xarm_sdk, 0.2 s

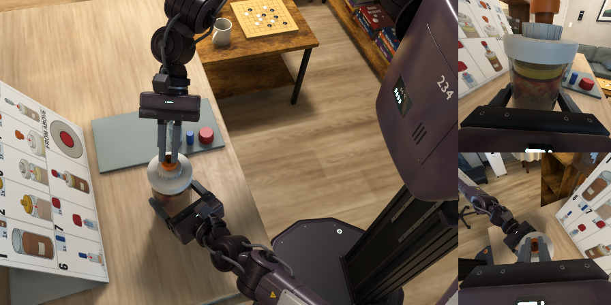R 537 -63 206, 11 69 -72, 99 -16 0, 13. L 538 -63 59, 54 -82 -21, -83 -55 0, 85. Base. Camera 513 390 884, -12 -55 -83, -99 12 6
right.set_servo_cartesian([537.0, -63.1, 205.9, 180.0, -44.2, 80.9])
right.set_gripper_position(99)
left.set_servo_cartesian([538.2, -63.1, 59.2, -179.9, -78.1, -56.5])
left.set_gripper_position(660)
base.move(0.0, 0.0, 0.0)

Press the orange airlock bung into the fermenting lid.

right.set_servo_cartesian([536.7, -63.3, 196.4, 179.8, -44.2, 80.9])
left.set_servo_cartesian([538.0, -63.6, 59.5, -179.9, -78.0, -56.6])
left.set_gripper_position(587)
base.move(-0.1, 0.0, 0.0)
